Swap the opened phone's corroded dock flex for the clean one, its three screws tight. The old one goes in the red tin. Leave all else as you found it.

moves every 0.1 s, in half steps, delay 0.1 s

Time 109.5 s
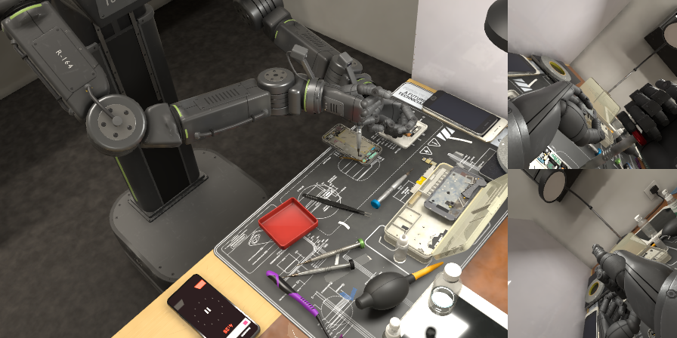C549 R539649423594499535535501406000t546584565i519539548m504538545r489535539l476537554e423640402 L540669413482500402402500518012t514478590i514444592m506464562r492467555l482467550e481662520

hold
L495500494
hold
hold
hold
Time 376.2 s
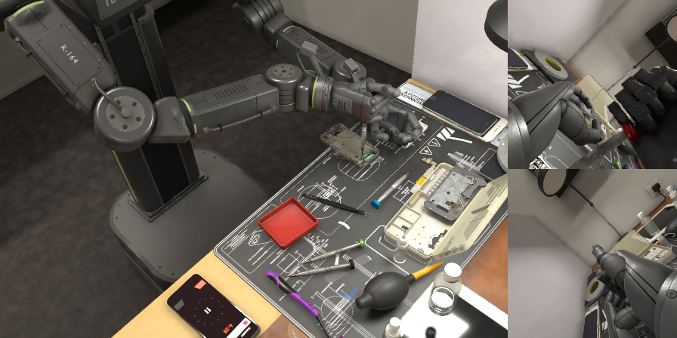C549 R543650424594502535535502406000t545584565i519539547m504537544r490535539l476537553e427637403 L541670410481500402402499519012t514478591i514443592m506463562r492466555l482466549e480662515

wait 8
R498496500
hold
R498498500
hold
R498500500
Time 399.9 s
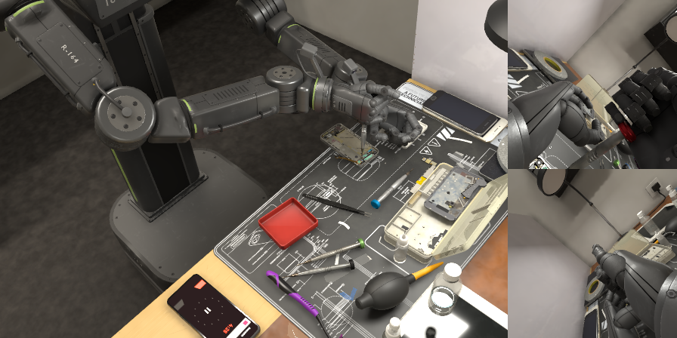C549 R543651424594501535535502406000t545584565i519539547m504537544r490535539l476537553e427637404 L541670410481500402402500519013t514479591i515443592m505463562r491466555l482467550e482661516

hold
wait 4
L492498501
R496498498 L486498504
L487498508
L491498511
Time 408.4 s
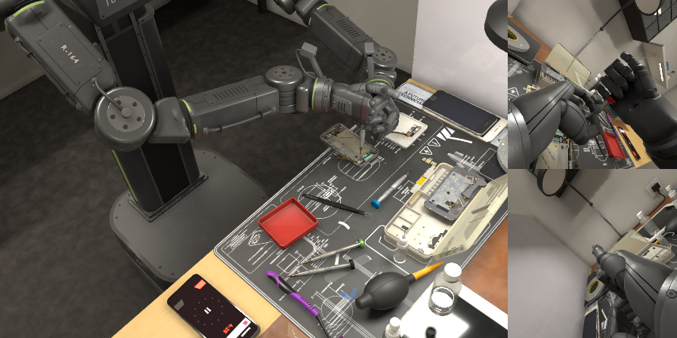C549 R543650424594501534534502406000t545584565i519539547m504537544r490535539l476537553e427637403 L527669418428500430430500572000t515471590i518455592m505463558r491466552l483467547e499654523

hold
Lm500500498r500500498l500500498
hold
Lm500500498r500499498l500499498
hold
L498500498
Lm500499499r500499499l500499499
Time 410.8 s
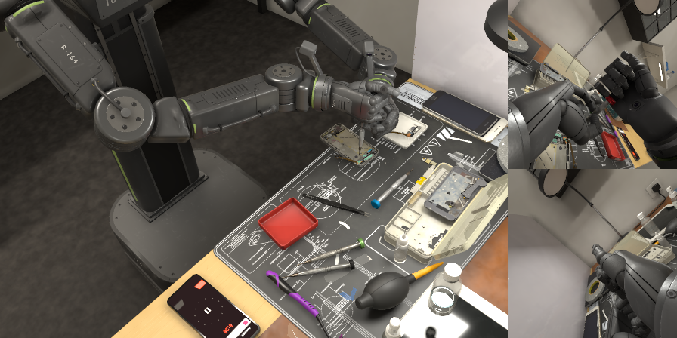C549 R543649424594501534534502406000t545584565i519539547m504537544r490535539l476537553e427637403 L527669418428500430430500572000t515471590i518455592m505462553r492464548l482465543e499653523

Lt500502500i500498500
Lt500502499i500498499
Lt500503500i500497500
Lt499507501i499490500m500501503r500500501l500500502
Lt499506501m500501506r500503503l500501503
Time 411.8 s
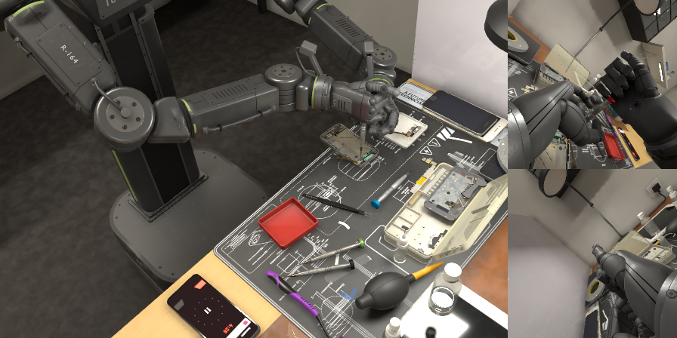C549 R543649424594501535535502406000t545584565i519539547m504537544r490535539l476537553e427637403 L527669418428500430430500572012t514478591i515443592m505464560r492466553l482467548e499653523

Lr500500502
L503498508500494500500
L510500519500480500500
L519500526500468500500
L523498524500460500500
L530498515500460500500e470512522
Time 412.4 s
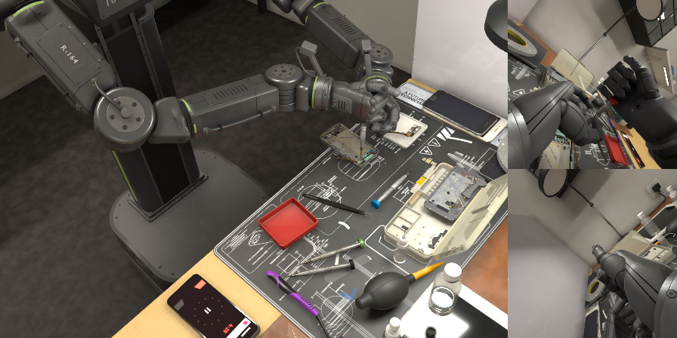C549 R543649424594501535535502406000t545584565i519539547m504537544r490535539l476537553e427637403 L529669420435500424424499565012t514478591i515443592m505464562r492466555l482467550e496655527

L540498499500458500500e474512501
L545498489500458500500e476514485
L544498481500458500500e473516473
L532498476500458500500e466520466
L516498468498458500500e457524457
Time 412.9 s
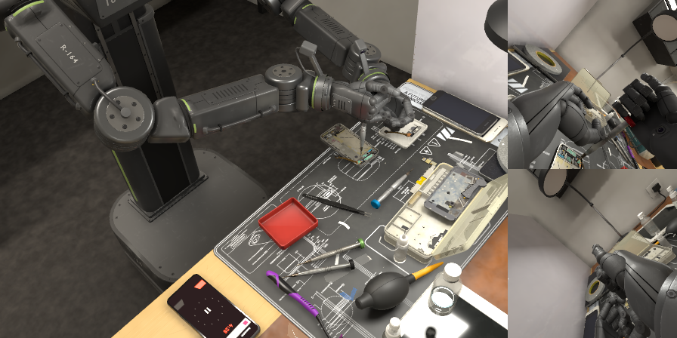C549 R543649424594501535535502406000t545584565i519539547m504537544r490535539l476537553e427637403 L539669420460500408408499540012t515478591i515443592m505464562r492466555l482467550e490657528

L499500458498466500500e456522449
L490502449500478500500e465516442
L487502453e480508450
L490502469
hold
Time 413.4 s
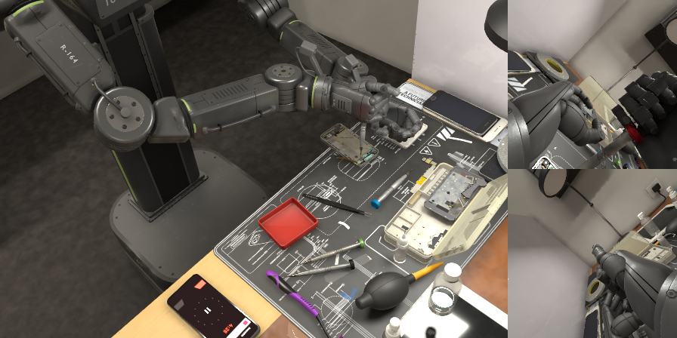C549 R543649424594501535535502406000t545584565i519539547m504537544r490535539l476537553e427637403 L541669411481500402402499519012t515478591i515443592m505464562r492466555l482467550e483661518

hold
hold
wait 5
R500500500
R502502500
R502502502
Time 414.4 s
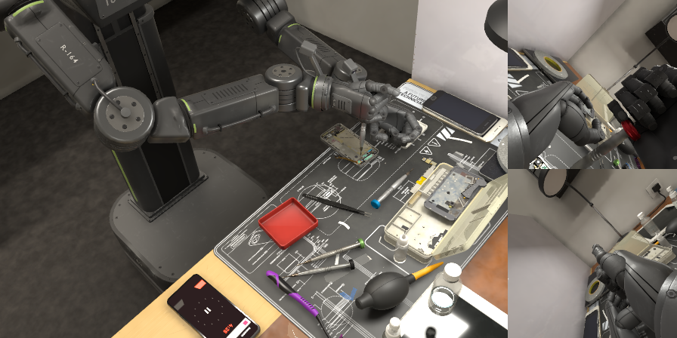C549 R543649424594501535535502406000t545584565i519539547m504537544r490535539l476537553e427637403 L540670409481500402402499519012t515478591i515443592m505464562r492466555l482467550e483661516

R500502500
hold
R496500500
hold
hold
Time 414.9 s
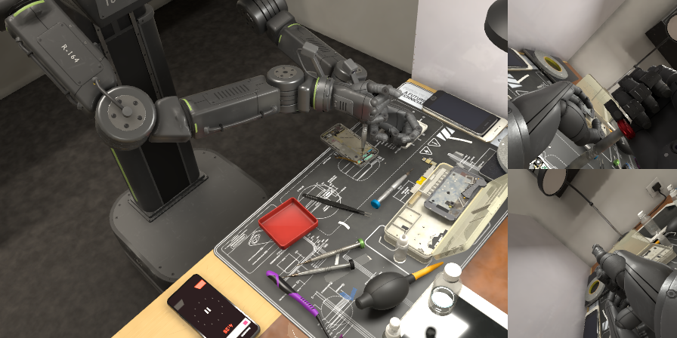C549 R543650424594501535535502406000t545584565i519539547m504537544r490535539l476537553e427637404 L540670409481500402402499519012t515478591i515443592m505464562r492466555l482467550e483661516

R498498500
hold
hold
hold
R498496500
hold
R498498500
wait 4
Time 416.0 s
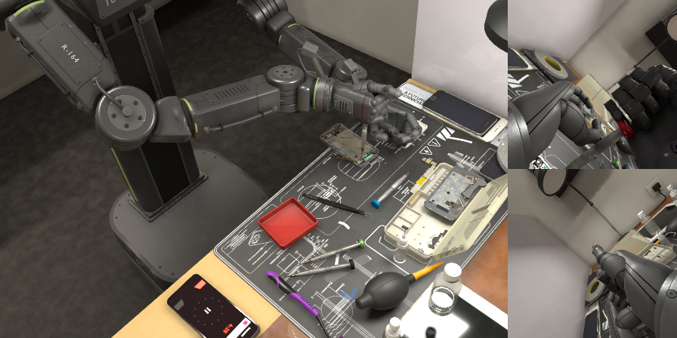C549 R543650424594501535535502406000t545584565i519539547m504537544r490535539l476537553e427637404 L540670409481500402402499519012t515478591i515443592m505464562r492466555l482467550e483661516

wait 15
R496498502
hold
hold
R498500500
hold
hold
hold
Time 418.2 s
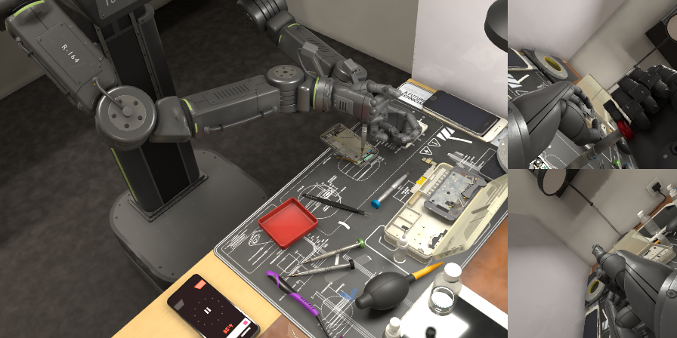C549 R543650424594501535535502406000t545584565i519539547m504537544r490535539l476537553e427637404 L540670409481500402402499519012t515478591i515443592m505464562r492466555l482467550e483661516

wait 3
R498496500
R498494500
hold
hold
R496500500
hold
hold
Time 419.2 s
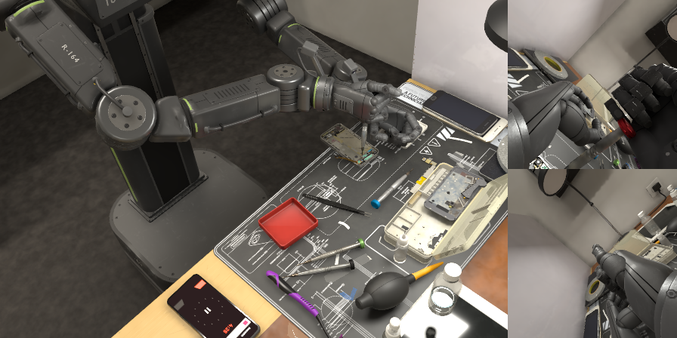C549 R543650424594501535535502406000t545584565i519539547m504537544r490535539l476537553e427637404 L540670409481500402402499519012t515478591i515443592m505464562r492466555l482467550e483661516

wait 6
R498498498
R498496498
R498498498
hold
R498500500
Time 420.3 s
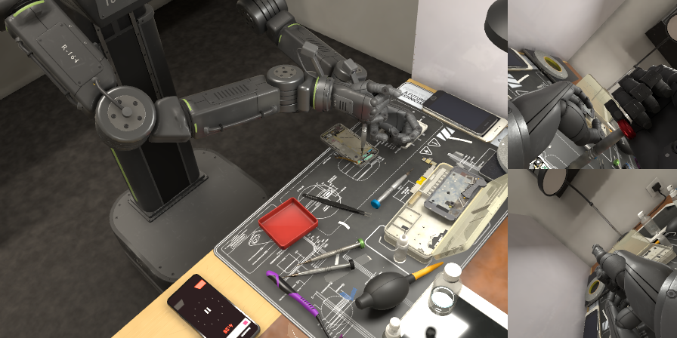C549 R543650424594501535535502406000t545584565i519539547m504537544r490535539l476537553e427637404 L540670409481500402402499519012t515478591i515443592m505464562r492466555l482467550e483661516

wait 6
R498496500
hold
hold
R496498502
hold
R496500500
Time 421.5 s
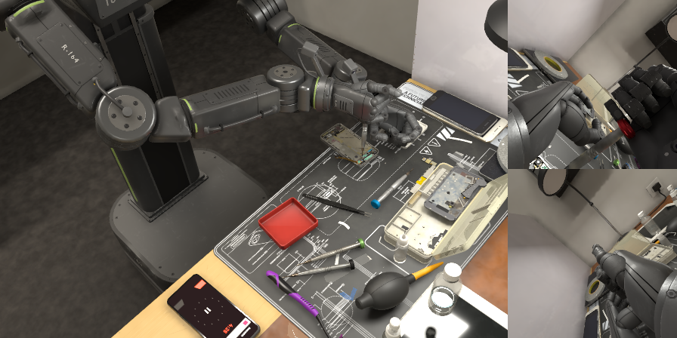C549 R543650424594501535535502406000t545584565i519539547m504537544r490535539l476537553e427637404 L540670409481500402402499519012t515478591i515443592m505464562r492466555l482467550e483661516

hold
hold
R498498500
hold
hold
R498500500
Re504494498
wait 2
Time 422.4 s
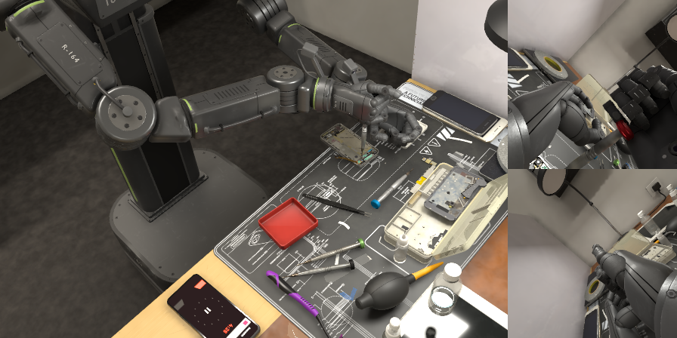C549 R543650424594501535535502406000t545584565i519539547m504537544r490535539l476537553e427637404 L540670409481500402402499519012t515478591i515443592m505464562r492466555l482467550e483661516

hold
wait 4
L504498522
L511496541500504500500
L512496551500516500500
R498498502 L505496546500530498500
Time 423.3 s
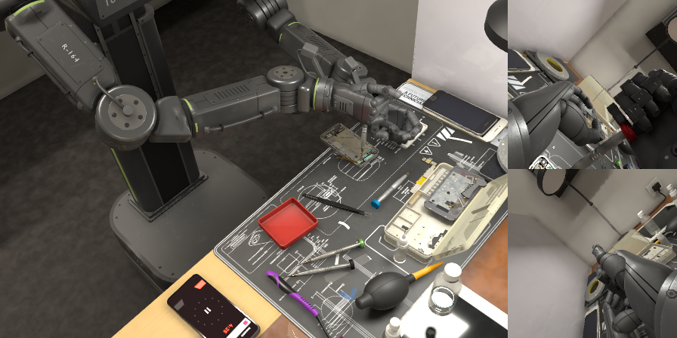C549 R543650424594501535535502406000t545584565i519539547m504537544r490535539l476537553e428637404 L541670412481500402402499519012t515478591i515443592m505464562r492466555l482467550e483661519

L488498536500542500500
L473498527500548500500
L458498523500548500500
L452498520500548500500
L455498509500548500500e542478499
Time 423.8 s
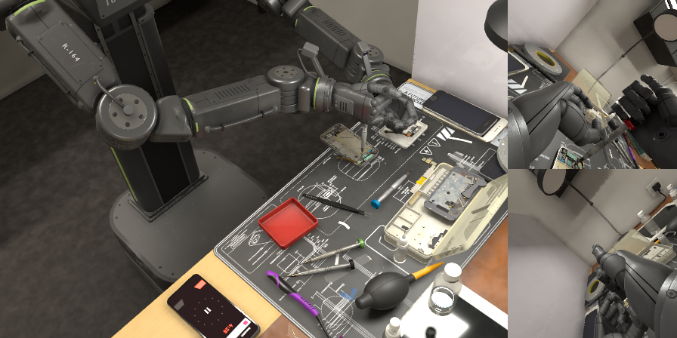C549 R544650424594501535535502406000t545584565i519539547m504537544r490535539l476537553e428637404 L537669421452500412412499548012t515478591i515443592m505464562r492466555l482467550e493656528

L459498497500548500500e546478483
L468498488500538498500
L474498483500528498500
L480498484
R496498500 L484498488
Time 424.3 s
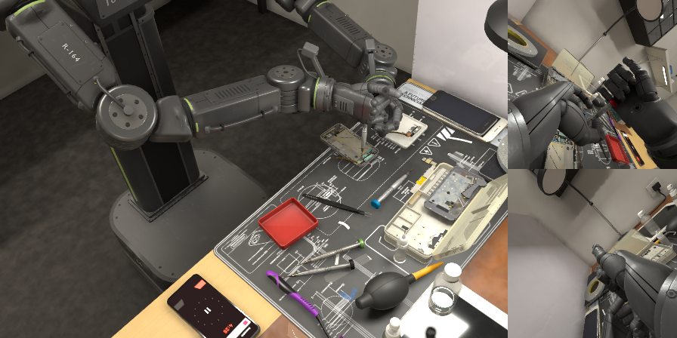C549 R544651424594501535535502406000t545584565i519539547m504537544r490535539l476537553e428637404 L529669420430500428428500570012t515478591i515443592m505464562r492466555l482467550e499653525

L491498493
hold
L498498498
hold
hold
Lt500495500i500505500
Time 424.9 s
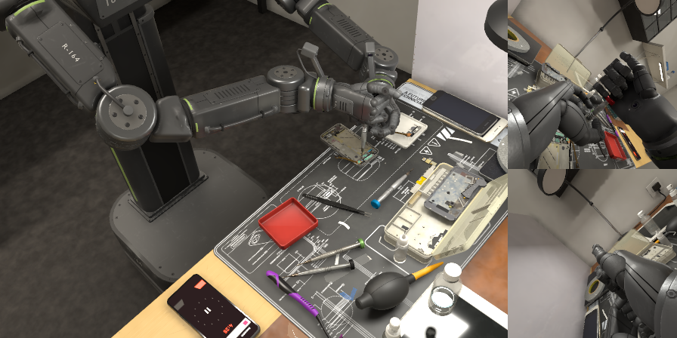C549 R543651424594501535535502406000t545584565i519539547m504537544r490535539l476537553e428637404 L528669419428500430430500572012t515478591i515443592m505464562r492466555l482467550e499653523

hold
Li500505500
Li501505500
Li501505500
Lt500499500i501506500
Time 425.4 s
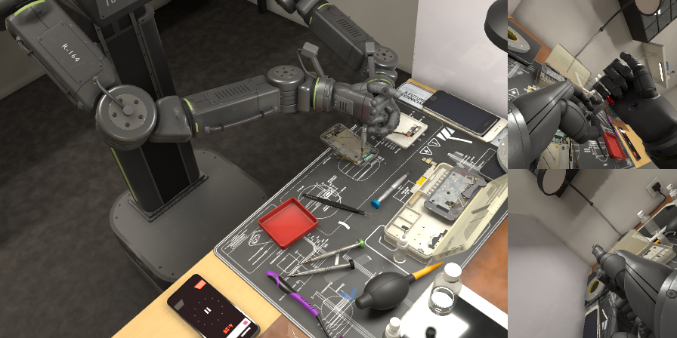C549 R543650424594501535535502406000t545584565i519539547m504537544r490535539l476537553e428637404 L528669419428500430430500572004t515473591i515449592m505464562r492466555l482467550e499653523

Lt500498500i500506500
Lt500497500i500503500
Lt500496500i500500499
Lt500499499i501503498
Lt500497498i501506497m500500499r500500499l500500499
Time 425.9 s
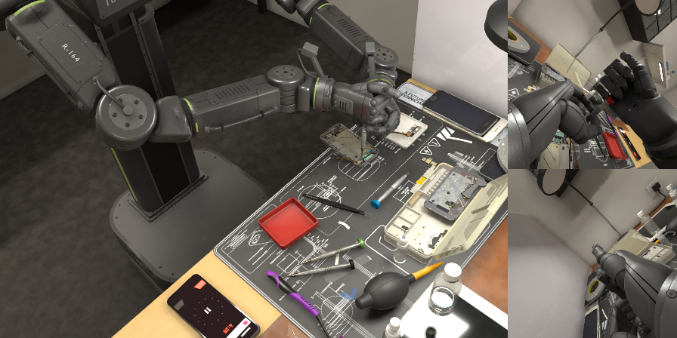C549 R543651424594501535534502406000t545584565i519539547m504537544r490535539l476537553e428637404 L528669419428500430430500572000t514471591i515453593m505464562r492466555l482467550e499653523

Lt501495497i502509496m500500497r500500497l501500498
Lt501494497
L496500500t501494497i501508496m500500497l501500498
Lm500500497r500500498l501500498
Lr500500498
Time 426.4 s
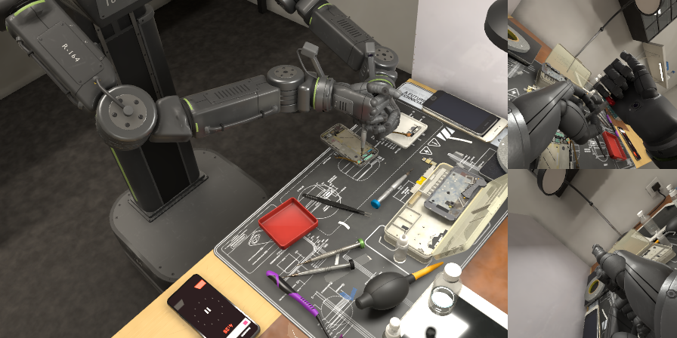C549 R543651424594501534534502406000t545584565i519539547m504537544r490535539l476537553e428637404 L528670419428500430430500572000t515470590i516455592m505464558r492466552l483467548e499653523

Lm500500497r500500498l500500498
hold
Lm500500498r500500498l500500498
L496500500
Lm500499498r500499498l500499498
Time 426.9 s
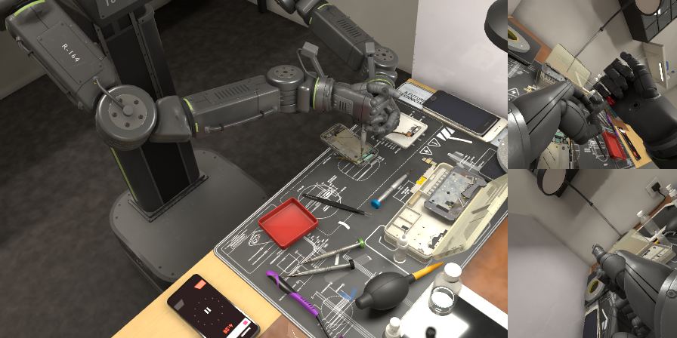C549 R543651424594501534534502406000t545584565i519539547m504537544r490535539l476537553e428637404 L528670419428500430430500572000t515470590i516455592m505464555r492466550l482467545e499653523

hold
hold
L496500498
Lr499499499l500499499
hold
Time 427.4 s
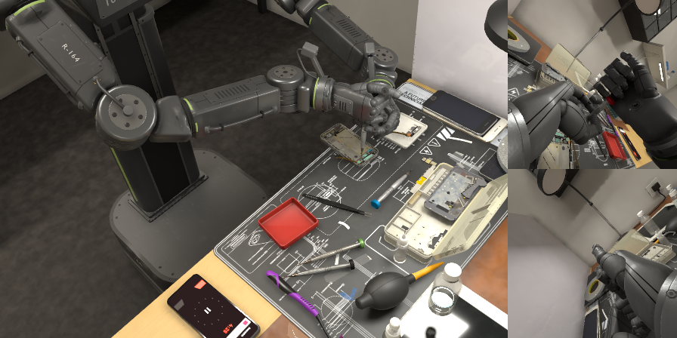C549 R543651424594501534534502406000t545584565i519539547m504537544r490535539l476537553e428637404 L528670418428500430430500572000t515470590i516455592m505463553r492466548l482466543e499653523

L496502500
hold
hold
hold
hold
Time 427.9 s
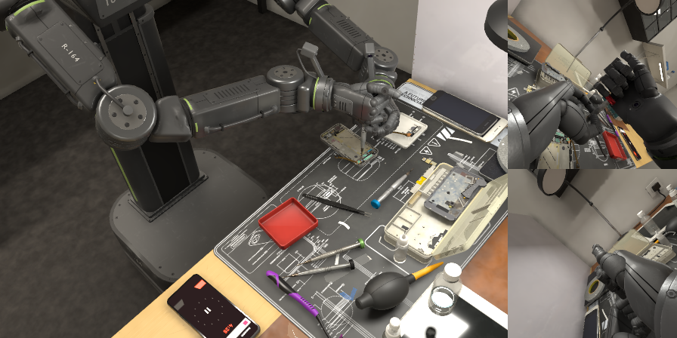C549 R543650424594501534534502406000t545584565i519539547m504537544r490535539l476537553e428637404 L528670418428500430430500572000t515470590i516455592m505463553r491465547l482465543e499653523

hold
hold
hold
hold
hold
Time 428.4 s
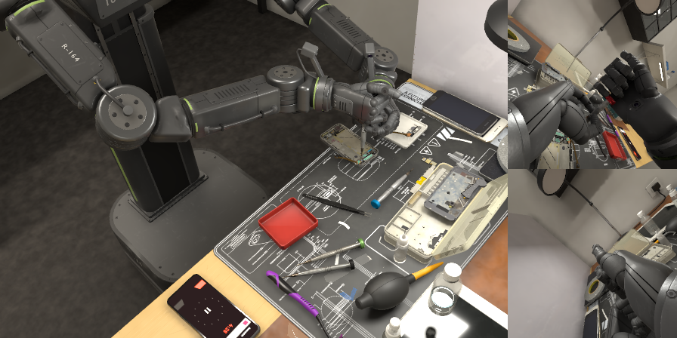C549 R543651424594501534534502406000t545584565i519539547m504537544r490535539l476537553e428637404 L528670418428500430430500572000t515470590i516455592m505463553r491465547l482465543e499653523

hold
hold
hold
L496500500500486500500
L496500500500472500500
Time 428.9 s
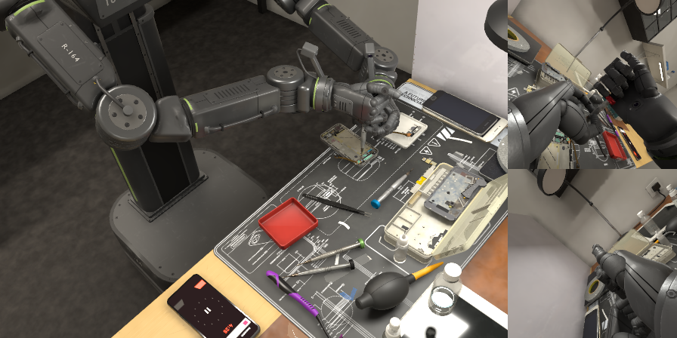C549 R543651424594501534534502406000t545584565i519539547m504537544r490535539l476537553e428637404 L528670418428500430430500572000t515470590i516455592m505463553r491465547l482465543e499653523

L494500501500460500500
L494500501500456500500
L494500501500456500500
L496500500500456500500
L496500500498456500500
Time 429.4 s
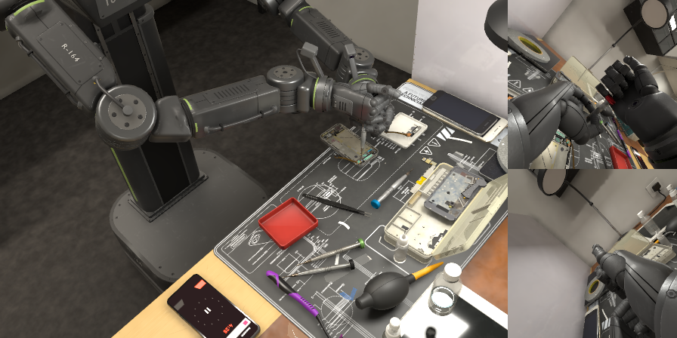C549 R543650424594501535535502406000t545584565i519539547m504537544r490535539l476537553e428637404 L528670418451501413413500549000t515471590i516455592m505463553r491465547l482465543e490657528

L496500500498454500500
L496500502498454500500
L494500501500454500500
L494500501500454500500
L496500500500454500500
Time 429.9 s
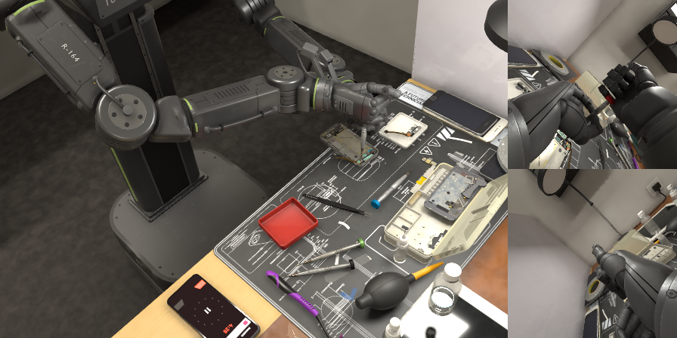C549 R543650424594501535535502406000t545584565i519539547m504537544r490535539l476537553e428637404 L529670418481500402402500519000t515471590i516455592m505463553r491465547l482465543e475662527

L496500500500456500500
L496500500500458500500
L496500500500470502500
L498502500500482502500
L498500500
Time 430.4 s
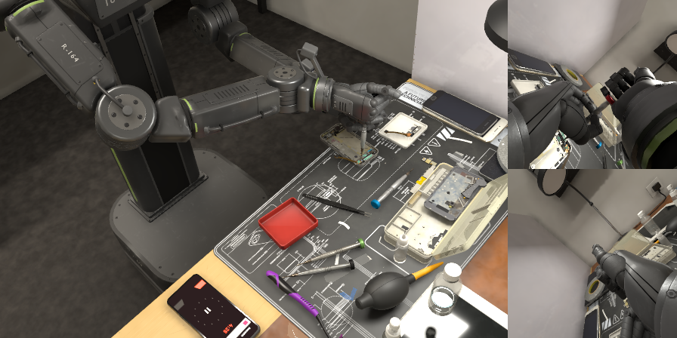C549 R543650424594501535535502406000t545584565i519539547m504537544r490535539l476537553e428637404 L530670418508500400400500492000t515471590i516455592m505463553r491465547l482465543e453665514

R500500502
hold
hold
L498498500
hold
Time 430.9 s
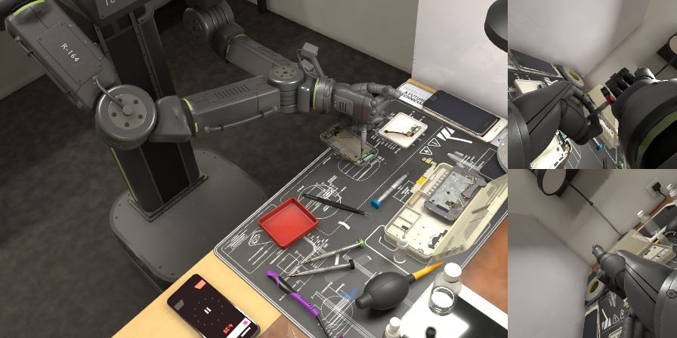C549 R543651424594501535535502406000t545584565i519539547m504537544r490535539l476537553e428637404 L530670418510500401401499490000t515471590i516455592m505463553r491465547l482465543e451664512

hold
hold
hold
hold
hold
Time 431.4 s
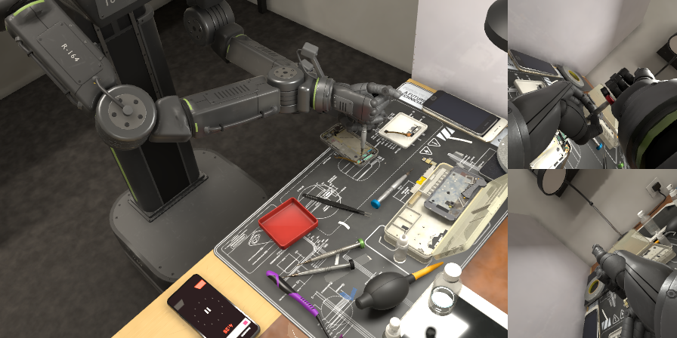C549 R543651424594501535535502406000t545584565i519539547m504537544r490535539l476537553e428637404 L530670418511500401401499489000t515471590i516455592m505463553r491465547l482465543e451664513

hold
hold
hold
hold
hold
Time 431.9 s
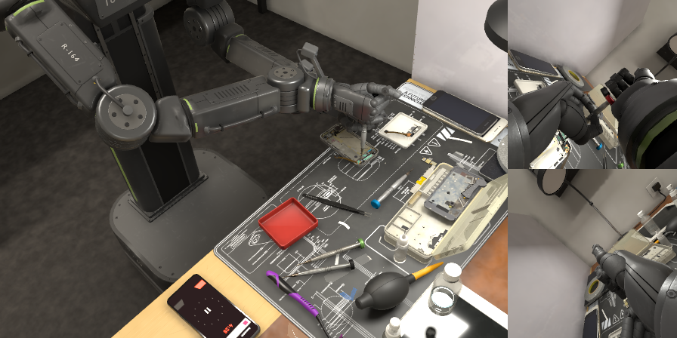C549 R543651424594501535535502406000t545584565i519539547m504537544r490535539l476537553e428637404 L530670418511500401401499489000t515471590i516455592m505463553r491465547l482465543e451664513

hold
hold
hold
hold
Lt499495498i501506497r500499500
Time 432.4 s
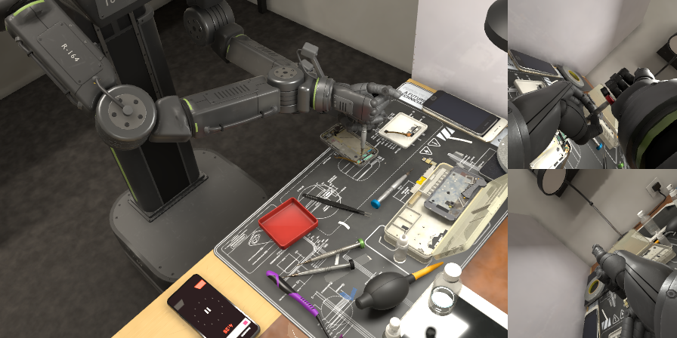C549 R543651424594501535535502406000t545584565i519539547m504537544r490535539l476537553e428637404 L530670418511500401401499489000t515471590i516455592m505463553r491465547l482465543e451664513

Lt500498499i501502499
Lt500501500i500499500r500501500
Lt500502500i500499500r500501500
Lt500502500i499498500
Lt500503500i499498500
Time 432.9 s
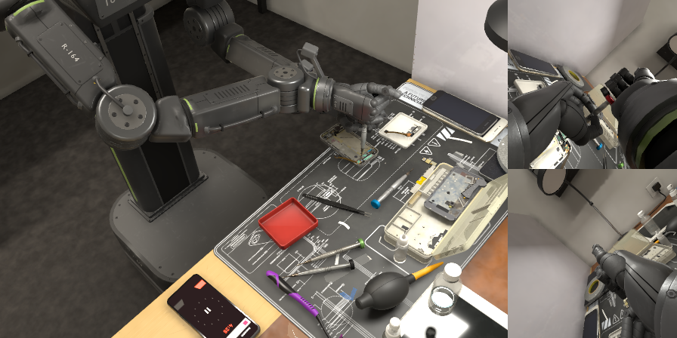C549 R543651424594501535535502406000t545584565i519539547m504537544r490535539l476537553e428637404 L530670418511500401401499489002t515472590i516453593m505463553r491465547l482465543e451664513

Lt500506501i499493499m500500501r500500501l500500501
Lt499507501i499490499m500501505l501502502
Lt499504500i499492499m500501506r500501505l500502504
Lt500501500m500501506r500501504l500501503
Lm500500505l500499504
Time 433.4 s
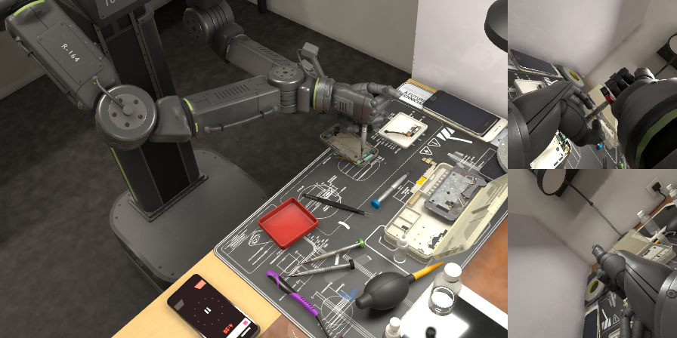C549 R543651424594501535535502406000t545584565i519539547m504537544r490535539l476537553e428637404 L530670418511500401401499489013t514479591i514443592m505464558r491466550l482467545e451664512

Lt500499500r500500502l501500504
hold
Lr500500502
L498498504r500500502
L498496514500506498500
L499494528500514498500
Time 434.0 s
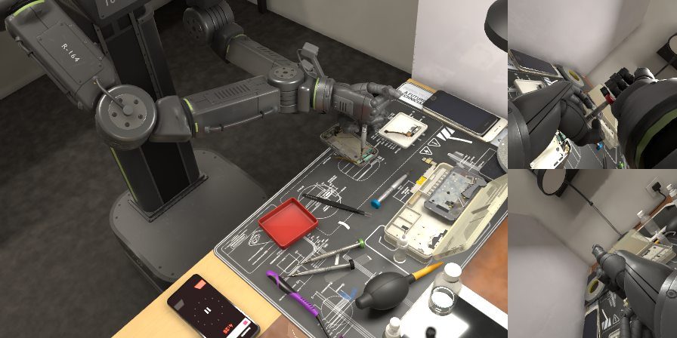C549 R543651424594501535535502406000t545584565i519539547m504537544r490535539l476537553e428637404 L530670418511500401401499489012t514478591i514443591m505464562r492466554l482467550e451664513

L508494533500518500500r500500501
L518496532500520500500
L537498520500520500500
L553498506500520500500
L561498491500520500500
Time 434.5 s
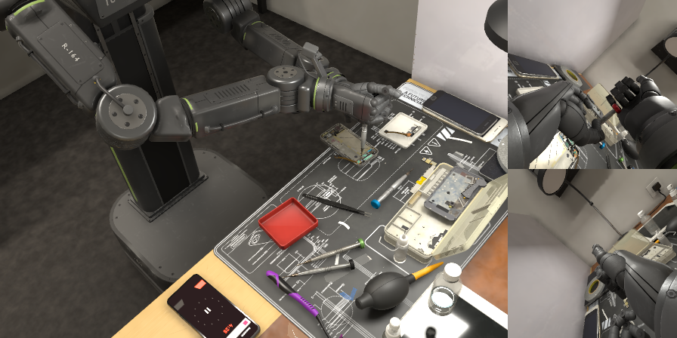C549 R543651424594501535535502406000t545584565i519539547m504537544r490535539l476537553e428637404 L532669424499500400400500501012t514478591i514443591m505464562r492466555l482467550e463664526

L558498477500520500500
L540498459500520500500
L518498446500518500500
L499500438502514500500
L491504441
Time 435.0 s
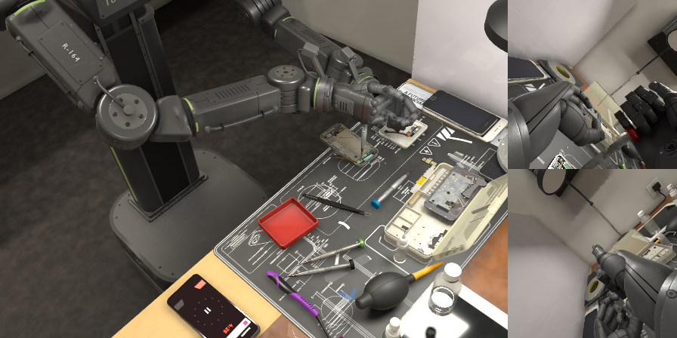C549 R544651424594501535535502406000t545584565i519539547m504537544r490535539l476537553e428637404 L542669418484499401401500516012t514478591i514443591m505464562r492466555l482467550e480662522

L489504459502502500500
hold
L495498494
hold
hold
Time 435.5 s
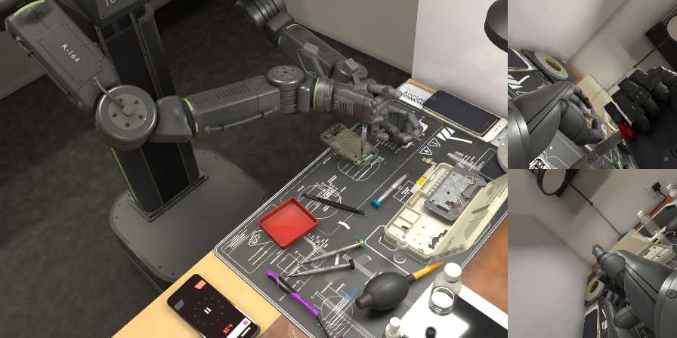C549 R543651424594501535535502406000t545584565i519539547m504537544r490535539l476537553e428637404 L541670410481500402402500519012t514478591i514443591m505464562r492466555l482467550e482661516

hold
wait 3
R496498500 L492498503
L487498506
L487498510
L491498511
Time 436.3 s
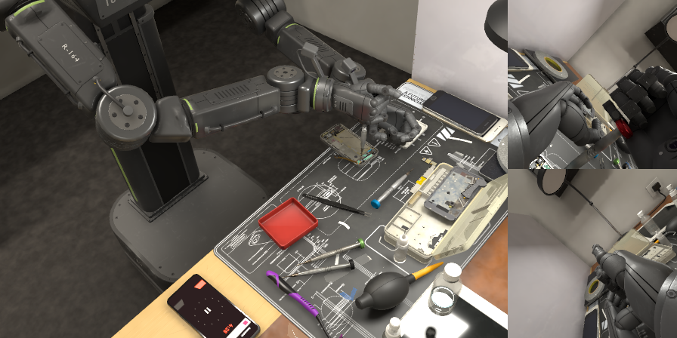C549 R543651424594501535535502406000t545584565i519539547m504537544r490535539l476537553e428637404 L540670410481500402402500519012t514478591i514443591m505464562r492466555l482467550e482662517

L495500513
L497500512
L499498512
L499498512t500501500
L500498514
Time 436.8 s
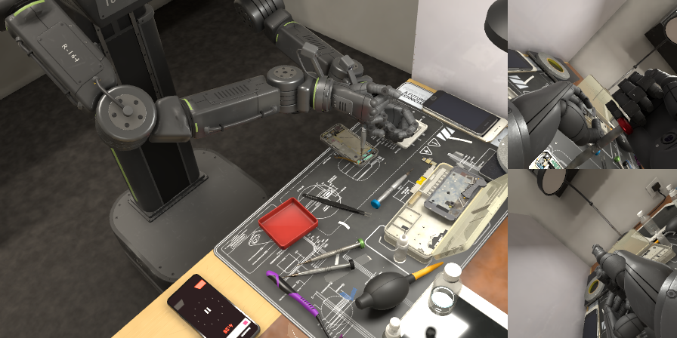C549 R543651424594501535535502406000t545584565i519539547m504537544r490535539l476537553e428637404 L539670413481500402402500519011t514477590i514443591m505464562r492466555l482467550e481662519

L500500514
L500500514
L499500512
L503498508t500501500
L506498501
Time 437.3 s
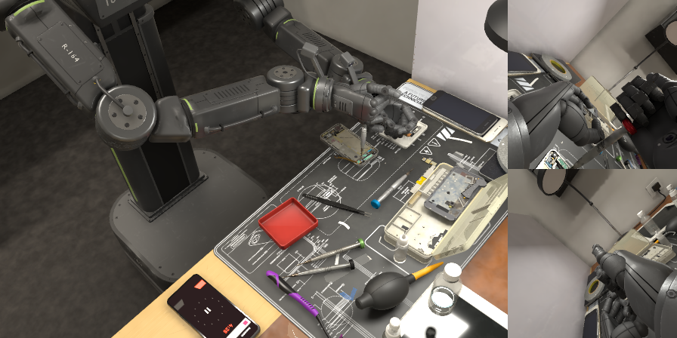C549 R543651424594501535535502406000t545584565i519539547m504537544r490535539l476537553e428637404 L540670416481500402402500519012t514478590i514443591m505464562r492466555l482467550e480662521

L507496489
L501496478
L495496470
L491496471
L488496481
